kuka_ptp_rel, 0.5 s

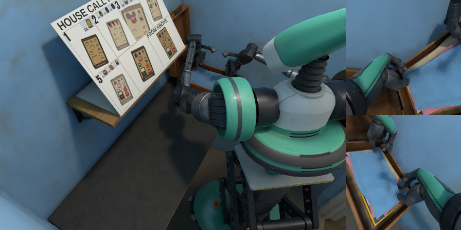R joints 58 15 -58 95 25 -87 64, 540 33 111, -7 14 -99, 100 -4 -7, 22, tips 15 28 124, 24 66 125, 7 65 125, -10 40 66, -21 39 59. L joints 58 20 -29 69 41 -77 -18, 658 179 105, -3 13 -99, -82 56 10, 22, tips 15 -28 124, 24 -66 126, 6 -65 125, -10 -40 66, -22 -39 59. Torso joints 236. Base. Camera -398 410 912, 65 -5 -76, -10 -99 -3

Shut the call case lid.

R: PTP_REL {A1 0.41, A2 0.34, A3 0.60, A4 1.09, A5 0.43, A6 -0.58, A7 -0.46}
R: GRIP(22.7)
L: PTP_REL {A1 -0.52, A2 0.69, A3 0.44, A4 2.36, A5 -0.50, A6 0.12, A7 1.20}
L: GRIP(22.3)
